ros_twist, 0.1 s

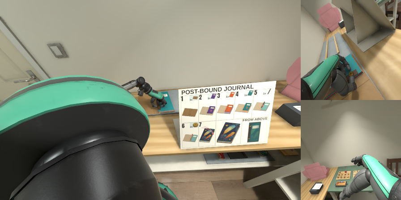R 380 -426 568, 67 43 -60, 67 -70 24, 96, tips 15 -12 123, 21 106 124, 4 106 125, -13 107 122, -28 104 102. L 368 480 31, -2 -16 -99, -82 57 -7, 9, tips 18 -30 106, 18 -64 108, 7 -43 70, -10 -41 61, -22 -40 55. Base. Head 58 38. Camera 89 74 531, 36 67 -65, 84 -53 -8

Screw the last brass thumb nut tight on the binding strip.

right_twist: {linear: {x: 0.000, y: 0.000, z: 0.000}, angular: {x: 0.00, y: 0.00, z: 0.00}}
right_gripper: {position: 0.096}
right_thumb: {thumb_x: 0.000, thumb_y: 0.000, thumb_z: 0.000}
right_index: {index_x: 0.000, index_y: 0.000, index_z: 0.000}
right_middle: {middle_x: 0.000, middle_y: 0.000, middle_z: 0.000}
right_ring: {ring_x: 0.000, ring_y: 0.000, ring_z: 0.000}
right_little: {little_x: 0.000, little_y: 0.000, little_z: 0.000}
left_twist: {linear: {x: -0.004, y: 0.010, z: -0.003}, angular: {x: 0.00, y: 0.00, z: 1.72}}
left_gripper: {position: 0.009}
left_thumb: {thumb_x: 0.000, thumb_y: 0.000, thumb_z: 0.000}
left_index: {index_x: 0.000, index_y: 0.000, index_z: 0.000}
left_middle: {middle_x: 0.000, middle_y: 0.000, middle_z: 0.000}
left_ring: {ring_x: 0.000, ring_y: 0.000, ring_z: 0.000}
left_little: {little_x: 0.001, little_y: 0.001, little_z: 0.015}
cmd_vel: {linear: {x: 0.000, y: 0.000}, angular: {z: 0.00}}
head: {pan: 0.00, tilt: 0.00}
